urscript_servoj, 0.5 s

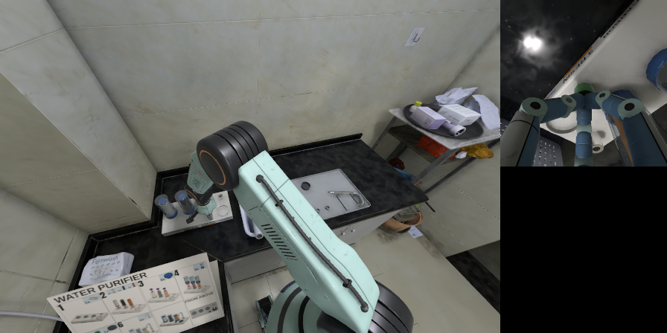R joints -31 49 97 -12 24 29, 458 277 82, 10 2 -99, 97 21 10, 0, tips 0 -7 143, 6 4 144, -6 4 144. Torso joints 307. Base. Head -16 48. Camera 42 186 828, 65 -18 -74, -27 -96 0
servoj([-0.5400, 0.8580, 1.6937, -0.2044, 0.4223, 0.5082])
rq_move(255)
set_thumb([0.000, -0.007, 0.143])
set_index([0.006, 0.004, 0.144])
set_middle([-0.006, 0.004, 0.144])
set_torso([0.307])
set_base([0.000, 0.000, 0.0000])
set_head([-0.2744, 0.8316])

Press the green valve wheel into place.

servoj([-0.5239, 0.7656, 1.7328, -0.1746, 0.4723, 0.4438])
rq_move(197)
set_thumb([0.000, 0.016, 0.128])
set_index([-0.023, -0.014, 0.117])
set_middle([0.025, -0.014, 0.116])
